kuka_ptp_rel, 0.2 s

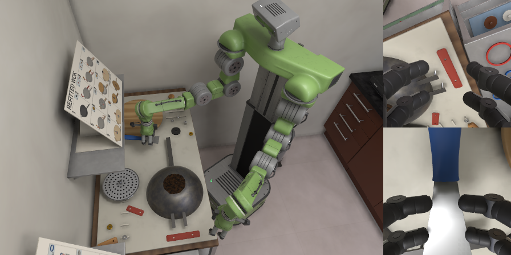R joints 12 -8 86 23 44 -125 163, 529 -292 109, 1 0 -100, -66 -75 -1, 23, tips 18 -21 130, 18 18 129, -18 26 130, -18 -27 130. L joints 19 16 62 44 117 165 -51, 580 320 232, 12 -16 -98, 79 61 0, 38, tips 18 27 147, 18 -27 147, -18 -27 147, -18 26 146. Torso joints 740. Base. Camera 912 538 1327, -40 -48 -78, -79 61 2

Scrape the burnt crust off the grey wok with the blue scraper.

R: PTP_REL {A1 -0.26, A2 -1.42, A3 2.49, A4 0.36, A5 1.46, A6 -2.31, A7 1.72}
R: GRIP(20.7)
L: PTP_REL {A1 0.02, A2 -0.07, A3 0.08, A4 0.00, A5 0.01, A6 0.01, A7 -0.02}
